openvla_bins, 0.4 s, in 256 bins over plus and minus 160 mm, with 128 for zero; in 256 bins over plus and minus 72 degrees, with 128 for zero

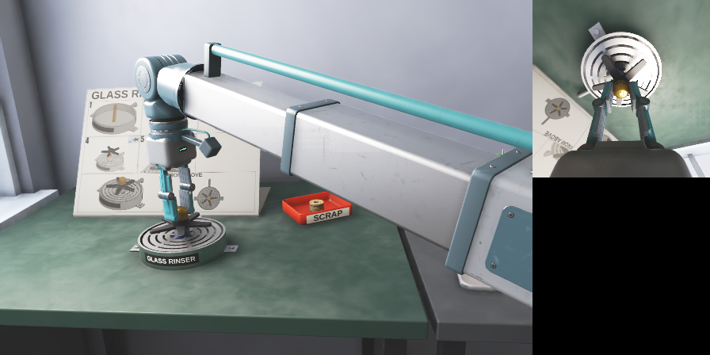R -154 54 816, 6 95 29, -56 27 -78, 26. Base. Camera 362, -6 -95 -29

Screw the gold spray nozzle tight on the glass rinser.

128 128 128 128 128 128 109 128 128 128
